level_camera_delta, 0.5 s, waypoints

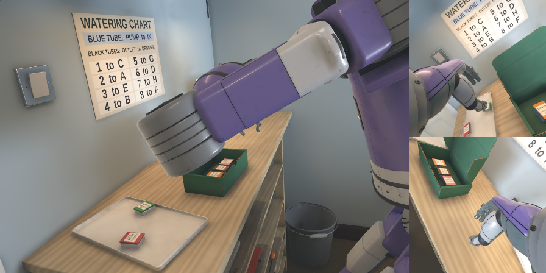R 139 337 1108, 9 100 1, -99 9 -14, 46, tips 15 16 125, 24 77 125, 6 77 125, -10 41 66. L -63 212 732, -39 90 19, 81 44 -39, 54, tips 15 -12 124, 24 -81 125, 6 -81 125, -10 -40 66. Base. Camera 1241, -3 30 95, 99 11 0

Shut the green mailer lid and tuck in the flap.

R500499500500500500499t500500500i499500500m500501500r500500500 L501440500500500500501t500500500i500499500r500500499 B500500500
